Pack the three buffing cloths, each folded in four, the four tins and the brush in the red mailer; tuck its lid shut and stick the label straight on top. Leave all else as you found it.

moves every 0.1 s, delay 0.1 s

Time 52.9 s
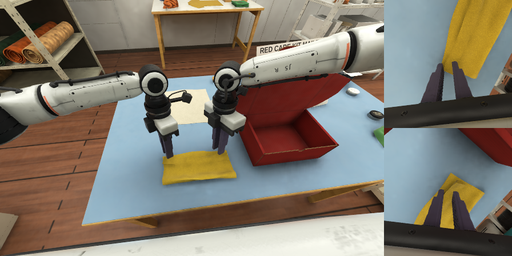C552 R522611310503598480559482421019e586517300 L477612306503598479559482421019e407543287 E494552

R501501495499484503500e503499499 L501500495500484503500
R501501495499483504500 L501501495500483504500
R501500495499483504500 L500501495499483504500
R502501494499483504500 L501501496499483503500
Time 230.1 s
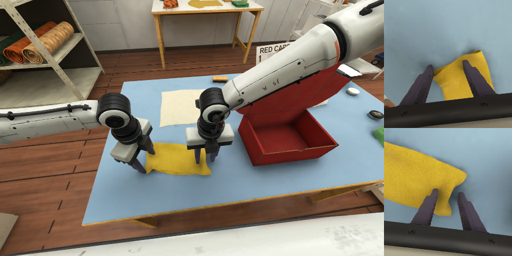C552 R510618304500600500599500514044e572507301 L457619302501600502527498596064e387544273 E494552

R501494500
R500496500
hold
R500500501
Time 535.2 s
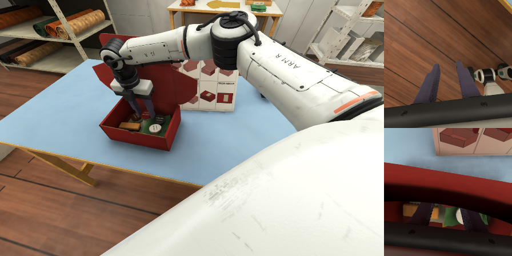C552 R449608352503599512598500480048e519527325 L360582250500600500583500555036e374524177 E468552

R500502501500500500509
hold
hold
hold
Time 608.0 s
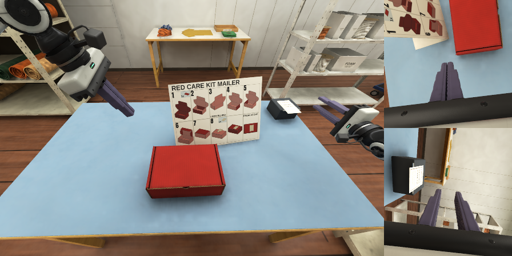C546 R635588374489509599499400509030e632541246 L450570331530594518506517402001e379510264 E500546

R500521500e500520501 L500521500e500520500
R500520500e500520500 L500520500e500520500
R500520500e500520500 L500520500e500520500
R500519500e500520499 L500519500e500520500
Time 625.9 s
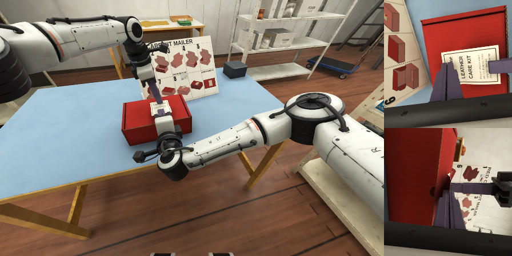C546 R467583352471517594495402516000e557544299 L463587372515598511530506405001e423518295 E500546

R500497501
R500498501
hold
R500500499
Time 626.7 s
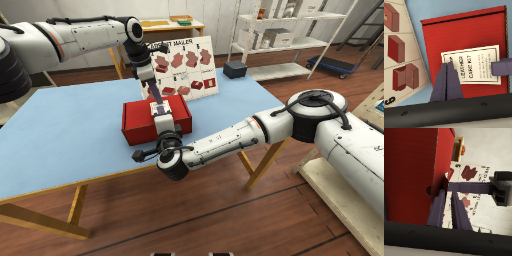C546 R468582351471517594495401516014e557543299 L463587372515598511530506405001e423518295 E500546

R504499489e501499500
R505498487
R506498485
R509497480
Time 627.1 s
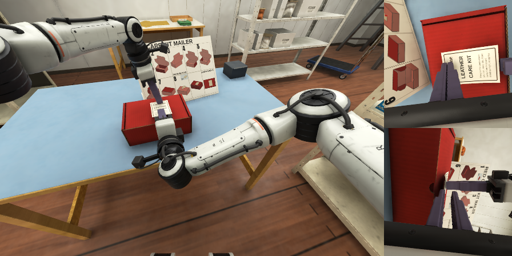C546 R470581345471517594495402517014e558543299 L463587372515598511530506405001e423518295 E500546

R511496477
R510496480
R508498486
R504499492
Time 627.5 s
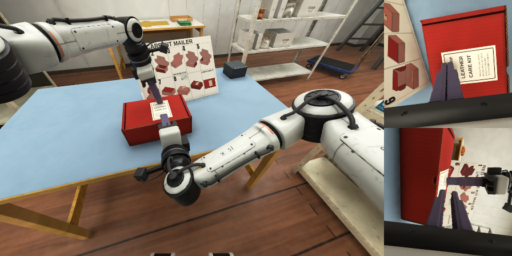C546 R474580337471517594495402517014e560543299 L463587372515598511530506405001e423518295 E500546

hold
hold
hold
L500497499
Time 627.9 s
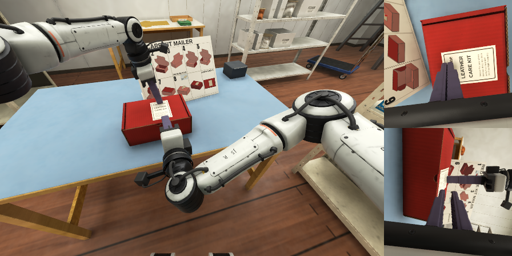C546 R475580335471517594495401516014e560543299 L463587372515598511530506405001e423518295 E500546

L501494496
L503495493499500501500
R500500500 L504498489497500501500
L505500486496500501500
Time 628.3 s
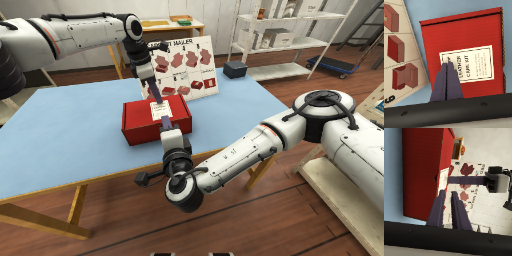C546 R475580335471517594495402516014e560544299 L464586369514598510530505405001e422516295 E500546

L505500484495500501500
L505500484
L505501488498501500500e496494497
L502503492
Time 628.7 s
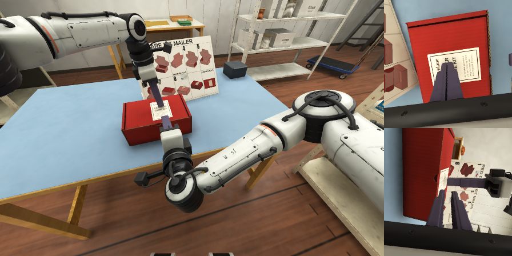C546 R475580335471517594495402517014e560543299 L466586363513599505530501405001e421514294 E500546

L502505495
L501504498
L500504500
hold
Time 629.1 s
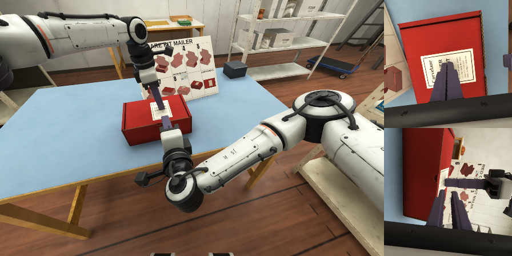C546 R475580335471517594495402517014e560543299 L467587361513599504529500404001e420515294 E500546

L500502500
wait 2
L500503500
hold
L500503500
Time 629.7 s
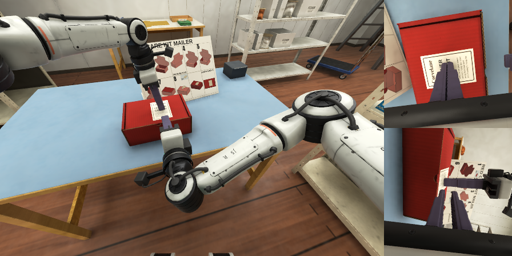C546 R475580335471517594495401516014e560544299 L467588361513599504529500404001e420515294 E500546

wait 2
L500498499
L500494498
L502493494
L503497490
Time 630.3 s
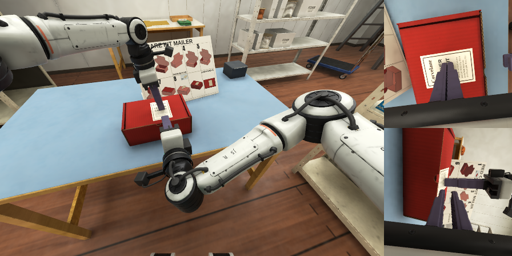C546 R475580335471517594495402517014e560543299 L467586360513599504529500404001e419514293 E500546

L504499487
L505500485
L505501486
L503502489
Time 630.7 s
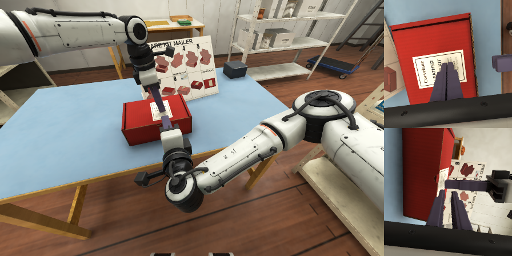C546 R475580335471517594495402517014e560543299 L469586354513599504529500404001e415512291 E500546

L502503493
L501504497e500498499
L500505499
L500504499
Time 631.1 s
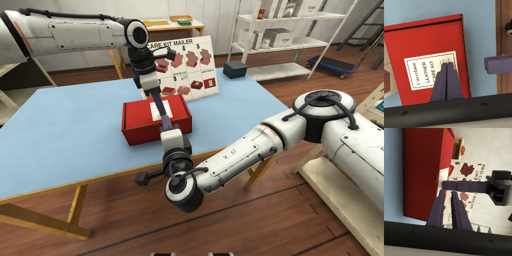C546 R475579335471517594495402517014e560543299 L469587352513599504529500404001e414511291 E500546

L500504499
hold
hold
R504498500500500500507 L499499501
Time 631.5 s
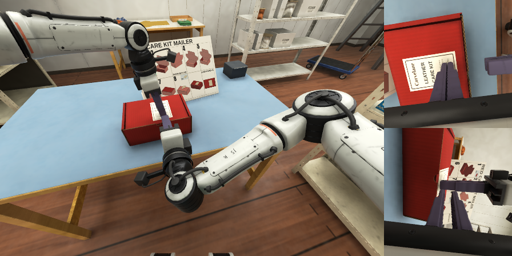C546 R475579335471517594495401516014e560543299 L469588352513599504529500404001e414511291 E500546

R509496499500500500514e506493500 L499495502
R513494498 L500493503
R515494499500500500521 L500494503
R516494500 L498497507
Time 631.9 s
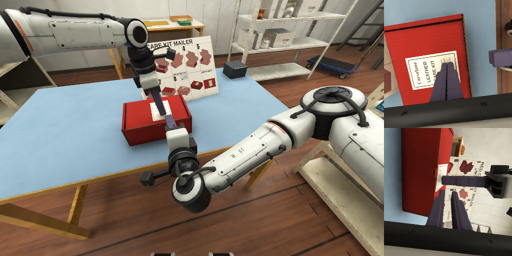C546 R480578335471517594495402517031e565541299 L469586353513599504529500404001e415511291 E500546

R517494500499500500512 L496498512
R518494501 L495499516501500500500
R519494502499499500507 L495499518
R521493502 L494499520502499501500
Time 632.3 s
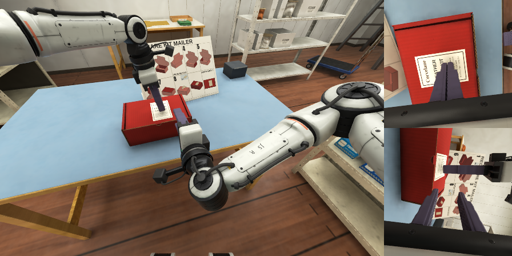C546 R488575335470519594495402518050e574538298 L467585359513599505529501404001e418513293 E500546

R522493502499499499507e527487494 L494500520
R522493502499498499500 L494500519
R523493503499498500509 L495500516501500500500
R525493504499499500500e532486487 L497500512
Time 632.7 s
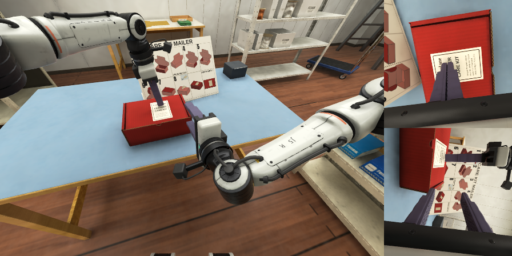C546 R498572336468520592494402519066e587533294 L464586367513599506530502405001e424517295 E500546

R527492505499499499511 L498501509
R529492505498499499500 L499502506501500500500
R531492506498498500506 L499503505
R527492505499498500500 L499503503
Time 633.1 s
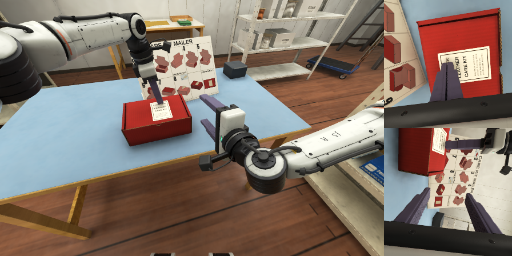C546 R510568338466523591492403521083e604527285 L464586370513599507530503405001e427519296 E500546

R522494505499499499504 L500504501
R517497504499499499500 L499504501
R515497503499499500503e516494483 L499503500
R511498502 L500502500
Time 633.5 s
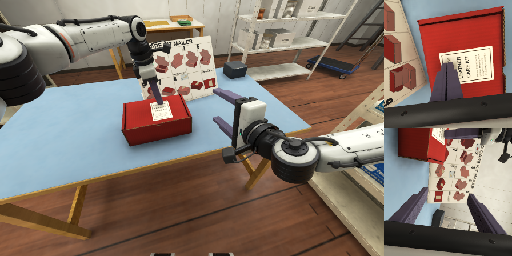C546 R519566340464524590491403523090e614525276 L463588371513599507530503405001e427519296 E500546

R507499502 L500502500
R504500501
hold
hold
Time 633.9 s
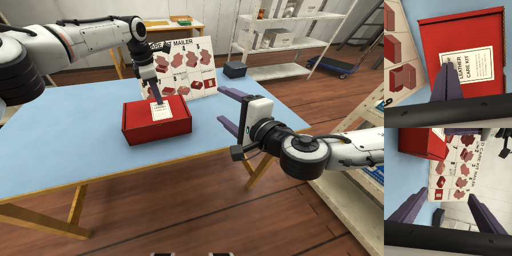C546 R521566341464524590491403523090e615524274 L463587371513599507530503405001e427519296 E500546

R500500501
hold
L500497499
L499492499
L497484498
L495479497500500500517e496486495
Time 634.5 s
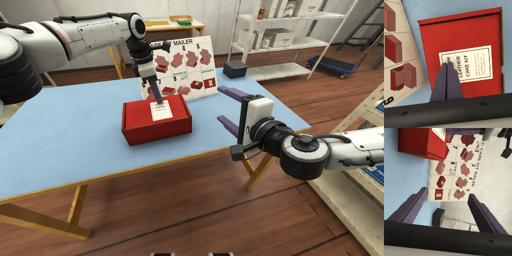C546 R521566341464524590491403523090e615524274 L463584370513599507530503405001e426518296 E500546

L492477494501500500500
L488478490502500499536
L483477485503500498500
L479475481503500498522
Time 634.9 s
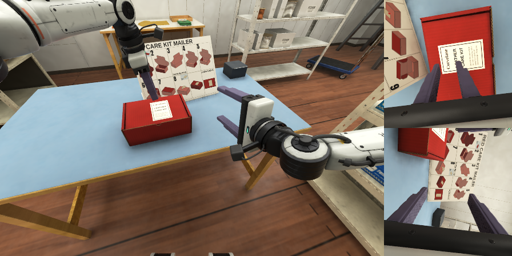C546 R521566341464524590491403523090e615524274 L458574366514599510530506405037e416510291 E500546

L477475478504501498500
L477476476504501497515e460483474
L477476475503500497500
L477475474502500498514
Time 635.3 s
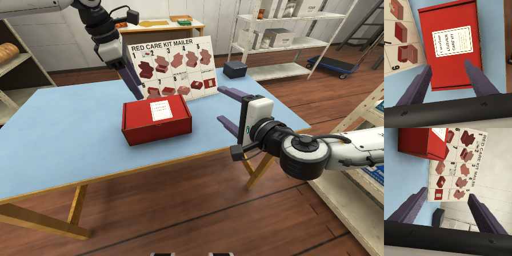C546 R521566341464524590491403523090e616525274 L448563356518597517530511405072e398503279 E500546

R500500500 L477475471502501498500
L478476471502502498514
L482481476501501498500
L488487483
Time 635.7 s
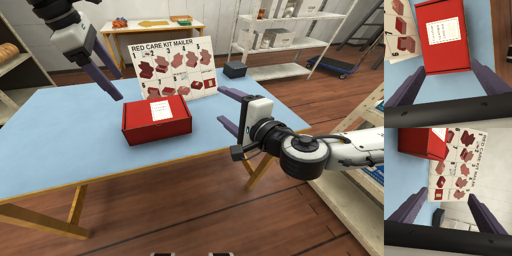C546 R521566341464524590491403523090e616525274 L439553344521596521529514405100e386502267 E500546

L494494491
L498498497500501500500
hold
hold
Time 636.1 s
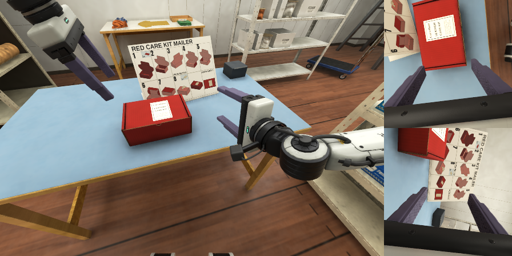C546 R521566341464524590491403523090e615525274 L437552341521596521528514405100e384502265 E500546

hold
hold
hold
hold
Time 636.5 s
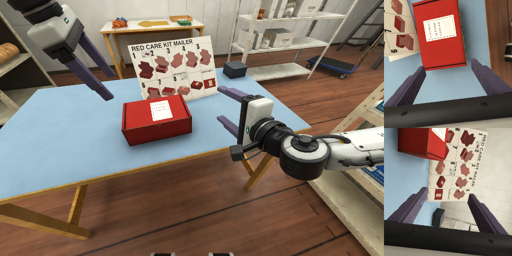C546 R521566341464524590491403523090e615525274 L437552341521596520528514405100e384502265 E500546

hold
hold
hold
hold
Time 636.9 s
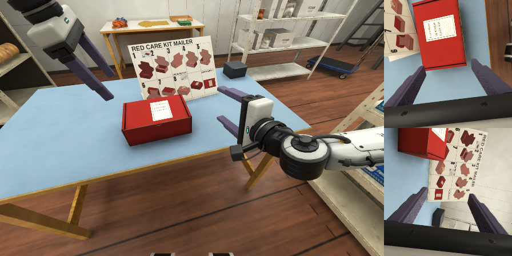C546 R521566341464524590491403523090e615525274 L437552342521596520528514405100e384502265 E500546

done
